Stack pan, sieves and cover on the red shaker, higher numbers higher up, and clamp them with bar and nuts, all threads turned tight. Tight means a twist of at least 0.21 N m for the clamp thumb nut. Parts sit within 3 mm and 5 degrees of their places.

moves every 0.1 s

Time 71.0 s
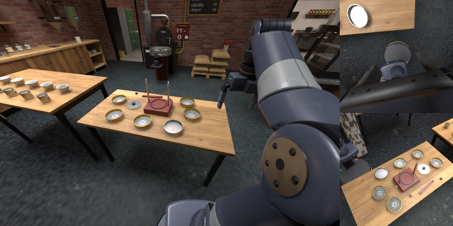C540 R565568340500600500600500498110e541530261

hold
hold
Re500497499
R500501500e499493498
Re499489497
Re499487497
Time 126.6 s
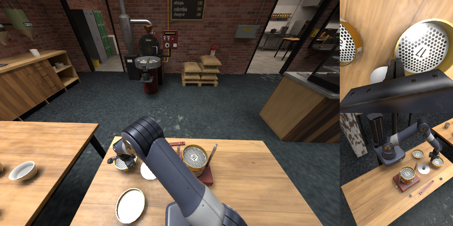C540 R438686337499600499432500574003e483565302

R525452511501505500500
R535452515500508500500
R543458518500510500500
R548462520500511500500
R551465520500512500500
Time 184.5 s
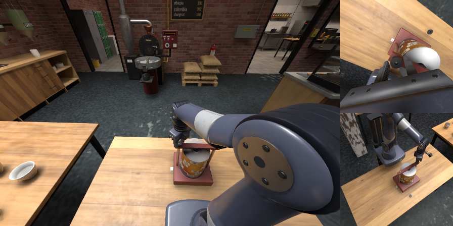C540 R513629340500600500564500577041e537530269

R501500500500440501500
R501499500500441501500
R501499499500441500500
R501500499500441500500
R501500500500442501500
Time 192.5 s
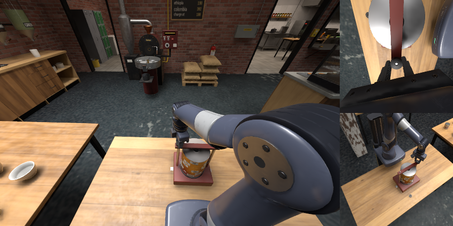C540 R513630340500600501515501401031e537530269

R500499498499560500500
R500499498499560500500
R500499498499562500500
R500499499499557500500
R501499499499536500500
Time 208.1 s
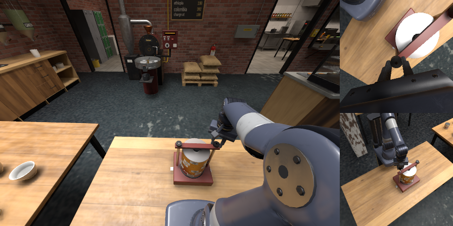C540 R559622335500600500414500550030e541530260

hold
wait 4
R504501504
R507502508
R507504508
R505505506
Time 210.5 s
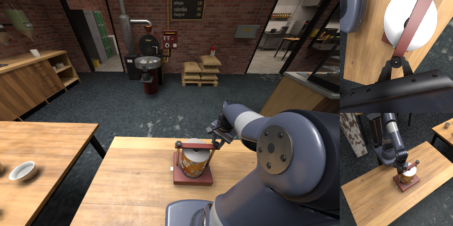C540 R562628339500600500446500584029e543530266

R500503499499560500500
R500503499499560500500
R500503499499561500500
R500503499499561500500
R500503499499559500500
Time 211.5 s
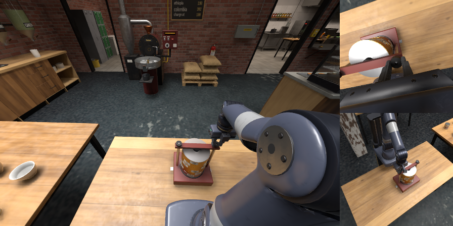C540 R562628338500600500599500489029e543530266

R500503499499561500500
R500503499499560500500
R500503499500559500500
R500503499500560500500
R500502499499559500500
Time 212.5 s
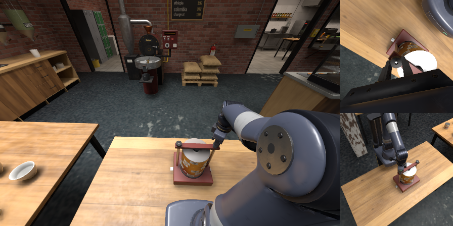C540 R562628339500600500430501429029e542530266

R500502499500561500500
R500502499500561500500
R500502499500556500500
R500502499500535500500
R500502498500513500500
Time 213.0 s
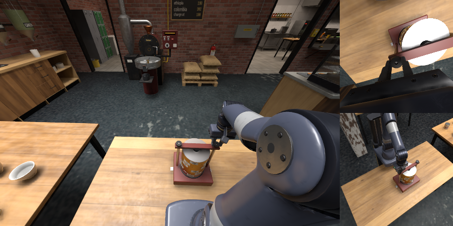C540 R562628339500600500400500508029e543530266

hold
hold
R500502498499475500512
R500502498499450500500
R500501500500441500500
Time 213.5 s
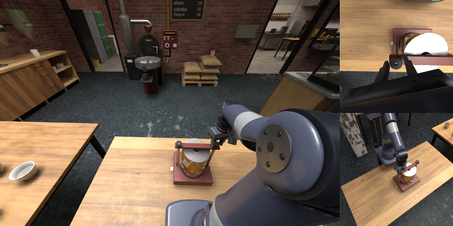C540 R562629338500600499408500462041e543530267

R500499500501442501500
R500499500500440501500
R501500500500441500500
R501500500500440500500
R500500499500440501500
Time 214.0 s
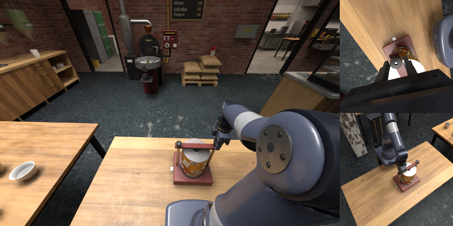C540 R562629338500600500495500400041e543530267

R500500500500440501500
R501500500500442500500
R501500500500441500500
R500500499500440501500
R500500500500440501500
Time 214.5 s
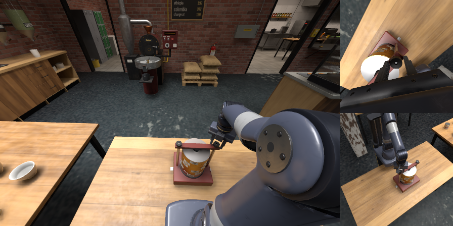C540 R562629338500600500588500453041e543530267

R500499500500442500500
R500499500500442500500
R500500499500441500500
R501500499500441500500
R501500500500440501500
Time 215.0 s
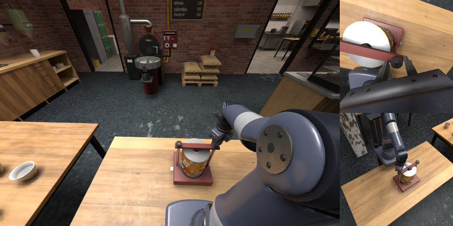C540 R562629338500600500581500558041e543530267

R500500500500442501500
R500500500500440500500
R500500500500441500500
R501500500500440500500
R501500499500440500500
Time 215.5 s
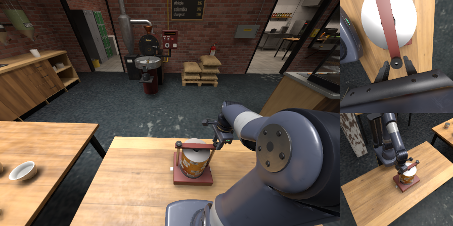C540 R562629338501600499482501598041e543530267

R500499499500449501460
R500499500500490501500
R500500500501535500500
R501500499500556499500
R501500499500560499500
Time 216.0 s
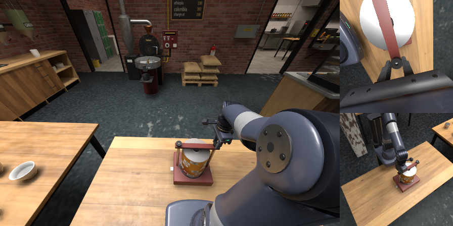C540 R562629338500600500509500600031e543530267

R501500499500560500500
R501500499500561500500
R501500498500560500500
R501500498500560500500
R501500498499561500500
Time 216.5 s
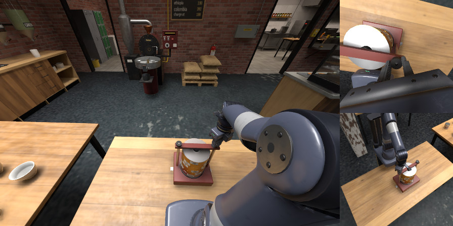C540 R562629339500600501594500535030e543530266

R500500498499560500500
R500500498499561500500
R500500498499560500500
R500500498499559500500
R500500498499560500500
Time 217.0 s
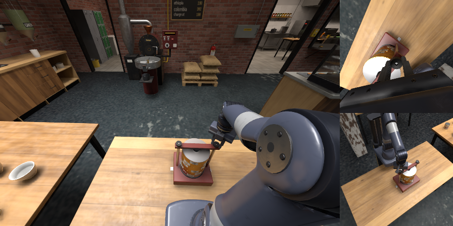C540 R562629339500600501572500430030e543530267

R499500498499560500500
R499500498499561500500
R499500498499560500500
R499500498499561500500
R499500499499560500500
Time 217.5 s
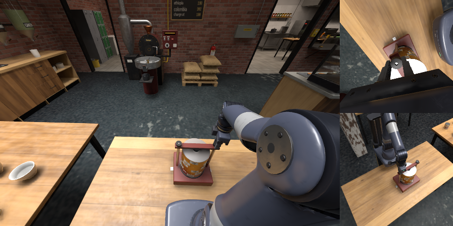C540 R562629338501600501467501406030e542530266

R499500499499559500500
R499500499499559500500
R499500499500559500500
R499500499500559500500
R499500500500557501500
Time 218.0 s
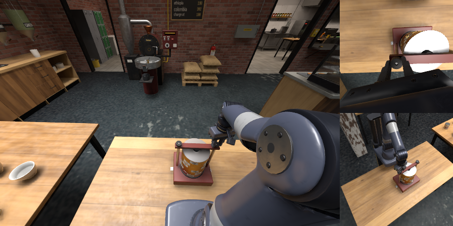C540 R562629338501600500401501488030e542530267

R500500500500535500500
R500500500500512500500
hold
hold
R500500500500475500511
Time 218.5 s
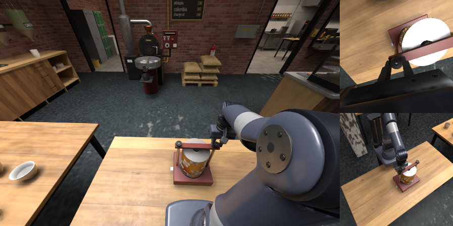C540 R562629338501600500400501503030e543530267

R500500500500450501500
R500500500500443501500
R500500499500441500500
R500500499500441500500
R501500500500440500500
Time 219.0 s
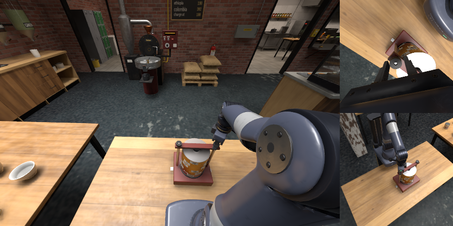C540 R562629338500600500452500412041e543530267

R501500500500441501500
R500500500500442501500
R500499500500442500500
R500499500500441500500
R501500499500441500500
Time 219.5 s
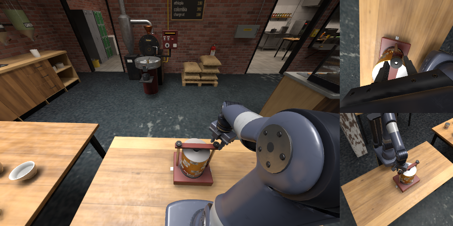C540 R562629338500600500558500419041e543530267

R501500499500441500500
R500500500500441501500
R500500500500440501500
R500500500500440500500
R500499499500441500500
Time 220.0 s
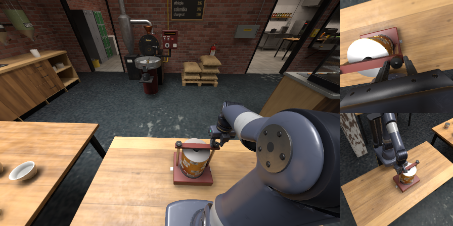C540 R562629338500600500598500518041e543530267

R500500499500440500500
R501500500500442500500
R501500500500440500500
R500500500500441500500
R500500500500441500500
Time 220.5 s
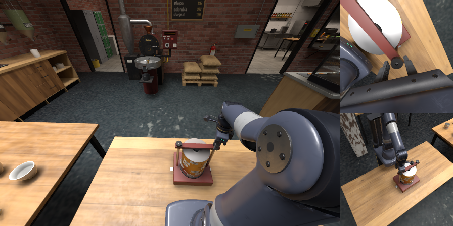C540 R562629338500600500526500596041e543530267

R500499500500441501500
R501499499500441501500
R501500499500450500460
R500500500500491500500
R500500500500534500500
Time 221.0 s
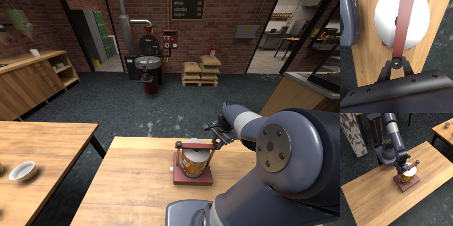C540 R562629338500600500467500594031e543530267

R501500499500555499500
R501500499500560499500
R501500499500561500500
R501500499500560500500
R501500498500559500500
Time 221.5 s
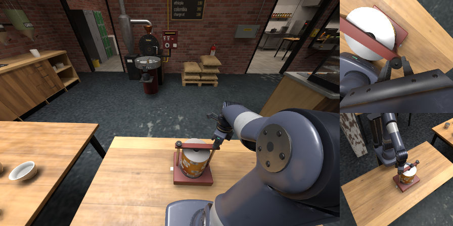C540 R562629339500600500570500571030e543530267

R501500498500559500500
R501500498499559500500
R500500498499559500500
R500500498499560499500
R500500498499561500500
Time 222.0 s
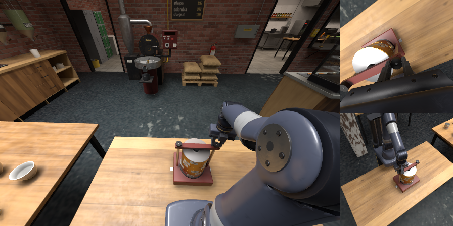C540 R562629339500600500595500468030e543530267

R500500498500559500500
R500500498500560500500
R499500498499560500500
R499500498499560500500
R499500498500561500500
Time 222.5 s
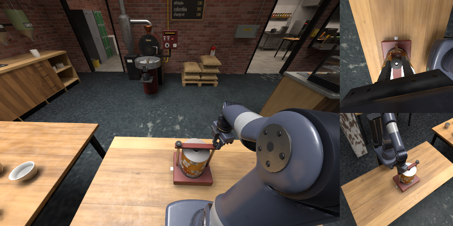C540 R562629338500600500512500401030e543530267

R499500498499560500500
R499500499499560500500
R499500499500560500500
R499500499500559500500
R499500499500560500500
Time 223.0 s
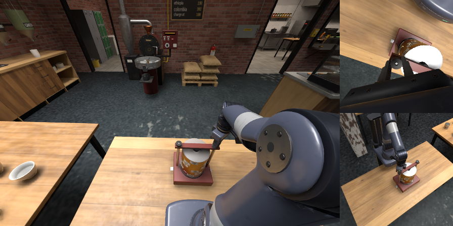C540 R562629338500600500416500446030e543530267

R499500500500559500500
R499500500500556500500
R500500500500535500500
hold
R500500500500502500500
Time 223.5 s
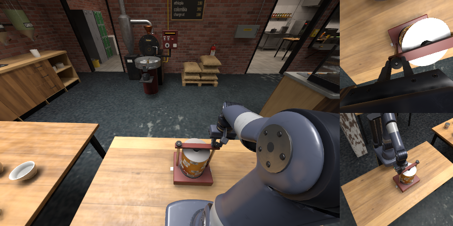C540 R562629338500600500400500508030e543530267

hold
R500500500500496500511
R500500500500475500500
R500500500500453500500
R500500499500442500500
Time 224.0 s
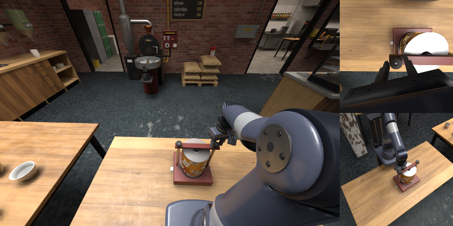C540 R562629338500600500408500461041e543530267

R500499499500441500500
R501499500500442500500
R501500500500441500500
R500500500500440500500
R500500500500440501500
